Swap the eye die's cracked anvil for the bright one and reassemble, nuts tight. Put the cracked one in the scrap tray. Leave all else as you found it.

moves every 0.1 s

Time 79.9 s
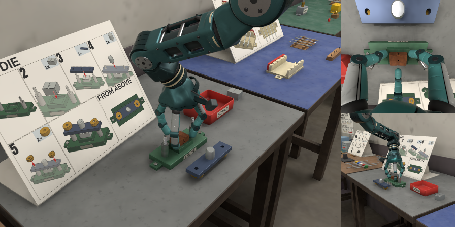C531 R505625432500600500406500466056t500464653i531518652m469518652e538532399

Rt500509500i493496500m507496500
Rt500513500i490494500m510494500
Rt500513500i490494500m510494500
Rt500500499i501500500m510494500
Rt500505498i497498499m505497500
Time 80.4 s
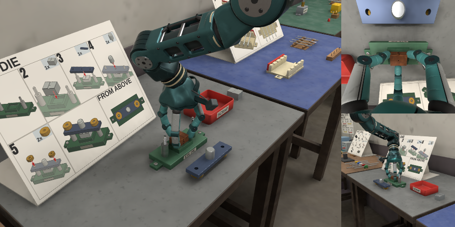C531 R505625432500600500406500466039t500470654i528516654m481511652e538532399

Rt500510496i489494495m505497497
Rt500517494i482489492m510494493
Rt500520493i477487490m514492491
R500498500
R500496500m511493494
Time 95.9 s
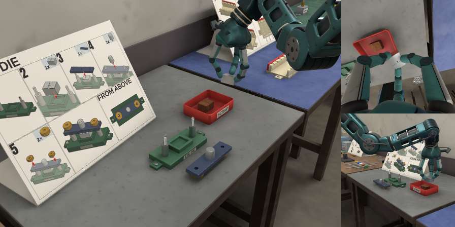C531 R542609488500600500600500504032t500473653i512507648m473515653e573567426

R469500453500488500500
R470500453500488500500
R471499454499488500500
R471500455499488500500
R470500456499488500500i492497496m525485488
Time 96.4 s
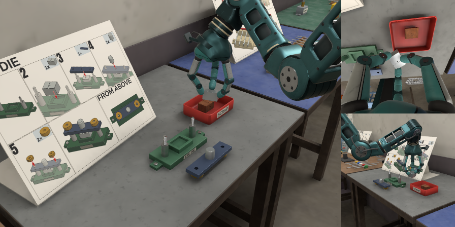C531 R526609463500600501596500527031t500473653i512507648m473515653e568575411

R471500456499488500500i492497496m525485488
R471500456499488500500i492497496m525485488
R475500460499489500500i492497496m525485488
R480499468500491501500i492497496m525484488
R487499480500494501500i492498496m525484487
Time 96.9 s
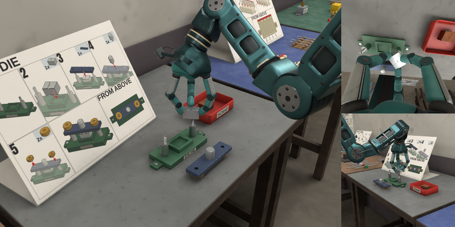C531 R512609441500600501589499546031t500473653i512507648m473515653e564578401

R494499492i492498496m525484487
Ri492498496m525484487
Ri492498496m525484487
Ri492498496m525484487
Ri492498496m525484487
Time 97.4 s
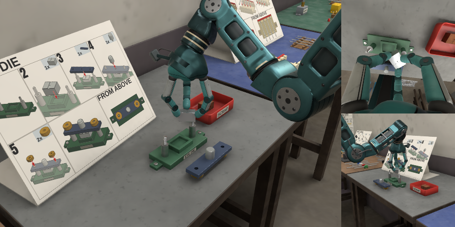C531 R510609439500600500588500548031t500473653i512507648m473515653e563579400

Ri492499496m525484487
Rt499520492i492499497m525484487
Rt499520492i492499497m525484487
R503495500500501500500t499520492i492499497m525484487
R508488501t499520492i492499497m525484487
R520488506500504500500t499520492i492499497m525483487
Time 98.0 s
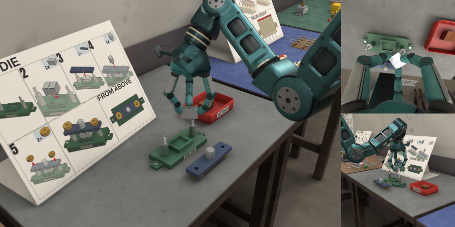C531 R512606439500600500588500547031t500473653i512507649m473515653e563579401

R535497512500507500500t499520492i492500497m525483487
R546506515499509500500t499520492i492500497m525483487
R550509517500509500500t499520492i492500497m525483487
R545517516500508499500t499520492i492500497m525483487
R535529512500507499500t499520492i493500497m525483487
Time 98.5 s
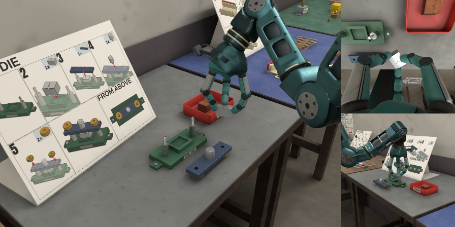C531 R536612448499600500595501532031t500473653i512507649m473515653e574581398

R522537508500504499500t499520492i493500497m525483487
R510538504t499520492i493500497m525483487
R502530501t499520492i493501497m525483487
R500519500t499520492i493501497m525483487
R500509499t499520492i493501497m525483487
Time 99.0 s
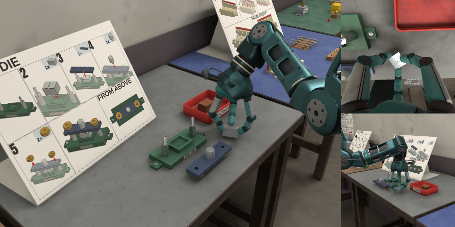C531 R540628449500600500595500530031t500473653i512507649m473515653e578583394

Rt499520491i493501497m525483486
R500502499500501500500t499520492i493501498m525483487
Rt499520492i494501498m524483487
Rt499520491i494502498m524483486
Rt499510496i497501499m513491494
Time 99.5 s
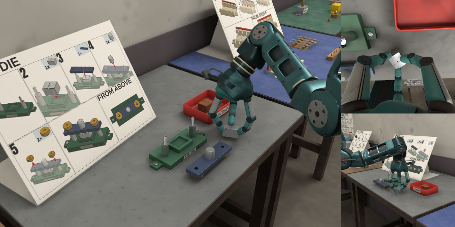C531 R540628449500600500596500530031t500473653i512507648m473515653e578583393

Rt500500501i499500500m500500501
R500502500t500499500i501500500m499500500
Rt500499500i502501501m499501500
Rt500499499i503502501m499501499
Rt500498499i505503501
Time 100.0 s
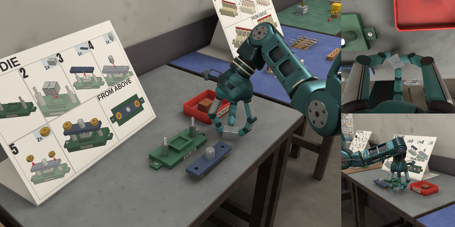C531 R540629449500600500596500529036t500470653i514508648m470517653e578583393

Rt500492499i514508502m494504499
Rt500491499i516509503m492505499
Ri515508503m494503500
Rt500498500i509505502m499501500
Ri505503501m503498500
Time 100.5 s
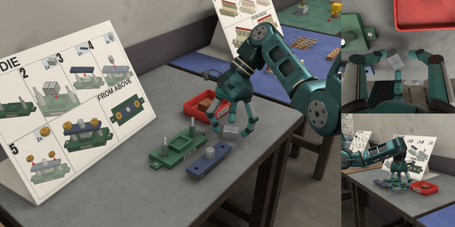C531 R540628449500600500596500529060t500461652i531518652m464521652e578583393

hold
hold
hold
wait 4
R500504498500501500500
R501507496500502500500
